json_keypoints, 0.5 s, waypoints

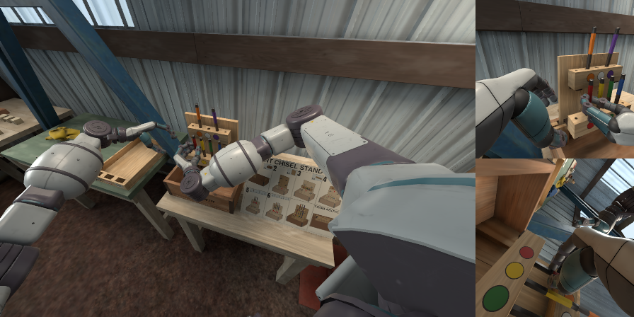R 727 -179 242, 68 -73 0, 73 68 1, 9, tips 22 43 153, 30 72 155, 6 73 155. L 810 -77 259, -30 -56 -77, -53 77 -36, 69, tips 21 -13 153, 30 -102 154, 6 -103 154. Base. Head -32 44. Camera 122 -44 734, 61 -38 -69, -53 -85 0
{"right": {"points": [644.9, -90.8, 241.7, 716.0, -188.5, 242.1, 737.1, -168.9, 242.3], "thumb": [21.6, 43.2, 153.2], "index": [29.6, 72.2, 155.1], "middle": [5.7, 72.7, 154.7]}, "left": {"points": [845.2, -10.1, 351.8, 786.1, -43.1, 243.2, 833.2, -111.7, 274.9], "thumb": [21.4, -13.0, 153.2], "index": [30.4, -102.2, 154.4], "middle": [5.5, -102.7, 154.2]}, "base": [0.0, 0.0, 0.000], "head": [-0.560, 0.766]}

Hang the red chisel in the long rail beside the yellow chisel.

{"right": {"points": [644.7, -90.8, 241.6, 713.2, -190.9, 241.9, 739.5, -166.5, 242.1], "thumb": [21.7, 39.0, 153.4], "index": [29.6, 76.4, 155.2], "middle": [5.7, 76.8, 154.8]}, "left": {"points": [845.1, -10.1, 351.6, 786.0, -43.0, 242.9, 833.1, -111.7, 274.7], "thumb": [21.2, -12.7, 153.2], "index": [30.3, -102.3, 154.4], "middle": [5.6, -103.3, 154.3]}}
